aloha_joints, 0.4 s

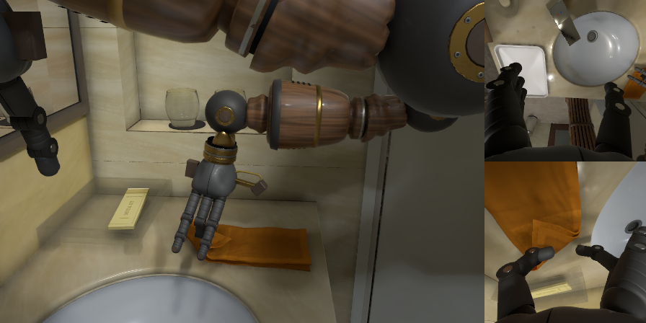R joints 22 -4 70 -1 -82 -80, 617 -194 48, 17 4 -98, 15 99 7, 30, tips 0 -25 129, 23 101 130, 0 23 131, -23 100 132. L joints 54 0 62 0 -115 90, 700 237 313, 0 0 -100, 0 -100 0, 126, tips 0 76 145, 23 -74 147, 0 -74 147, -23 -74 147. Torso joints 905. Camera 484 522 445, 8 -94 -33, -100 -9 0
[0.935, 0.000, 1.075, 0.000, -2.010, 1.571, 1.00, 0.000, 0.076, 0.145, 0.023, -0.074, 0.147, 0.000, -0.074, 0.147, -0.023, -0.074, 0.147, 0.387, -0.066, 1.215, -0.024, -1.426, -1.391, 0.24, 0.000, -0.025, 0.129, 0.023, 0.101, 0.130, 0.000, 0.023, 0.131, -0.023, 0.100, 0.132, 0.905]

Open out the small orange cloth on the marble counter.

[0.935, 0.001, 1.075, 0.001, -2.010, 1.571, 1.00, 0.000, 0.076, 0.145, 0.023, -0.074, 0.147, 0.000, -0.074, 0.147, -0.023, -0.074, 0.147, 0.445, 0.034, 1.094, 0.116, -1.482, -1.122, 0.24, 0.000, -0.025, 0.130, 0.023, 0.104, 0.128, 0.000, 0.023, 0.131, -0.023, 0.103, 0.129, 0.905]
